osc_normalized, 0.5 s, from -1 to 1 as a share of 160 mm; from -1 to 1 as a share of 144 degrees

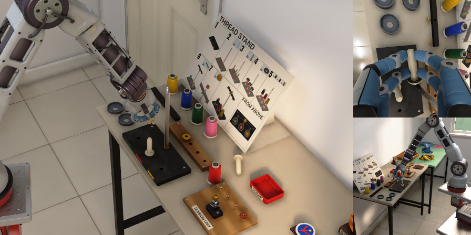R 514 -497 122, 43 -23 -87, 20 -92 34, 8, tips 18 -14 146, 18 10 146, -18 15 146, -18 -9 145. Camera -892 -281 1363, 73 -17 -66, -20 -98 3

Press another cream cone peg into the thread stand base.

[-0.448, 0.053, 0.087, -0.016, -0.200, -0.125, 1.00, 0.000, 0.000, 0.000, 0.000, 0.000, 0.000, 0.000, 0.000, 0.000, 0.000, 0.000, 0.000]
